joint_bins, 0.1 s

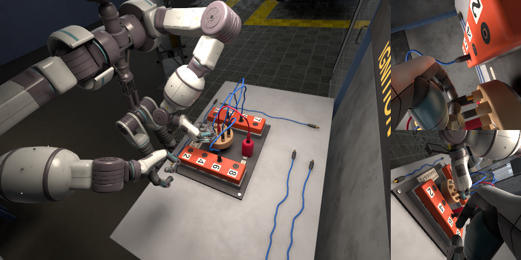R joints 110 93 -121 124 126 -36 -100, 472 -334 193, 48 17 -86, -10 98 15, 6, tips 24 39 133, 26 77 135, 8 54 93. L joints 107 -9 -139 124 27 -115 78, 498 -45 156, 69 66 -30, -70 71 -7, 1, tips 26 -42 133, 28 -70 136, 9 -56 78. Torso joints 563. Base. Camera 799 -596 807, -43 57 -70, 87 48 -14

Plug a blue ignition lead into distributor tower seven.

128 128 128 128 128 128 129 12 128 128 128 128 128 128 128 128 128 128 128 128 128 128 128 128 0 128 127 128 128 128 128 128 128 128 128 128 128 128
